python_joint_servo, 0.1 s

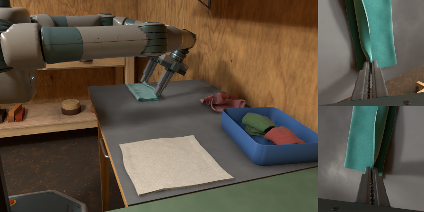R joints 93 0 -100 55 -59 97 -39, 612 58 833, -44 5 -90, 90 6 -44, 3. L joints 93 36 -98 78 112 -104 -45, 601 262 834, -44 -1 -90, -90 -4 44, 5. Torso joints 566. Base. Camera 275 -1039 1203, 28 89 -35, 96 -29 3
right.servo_j([1.626, 0.002, -1.738, 0.958, -1.032, 1.695, -0.676])
right.gripper.move(0.003)
left.servo_j([1.628, 0.622, -1.704, 1.353, 1.951, -1.811, -0.780])
left.gripper.move(0.005)
torso.move(0.566)
base.move(0.000, 0.000, 0.000)

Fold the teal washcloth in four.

right.servo_j([1.624, 0.005, -1.739, 0.965, -1.032, 1.692, -0.672])
right.gripper.move(0.000)
left.servo_j([1.625, 0.623, -1.704, 1.357, 1.950, -1.807, -0.778])
left.gripper.move(0.007)
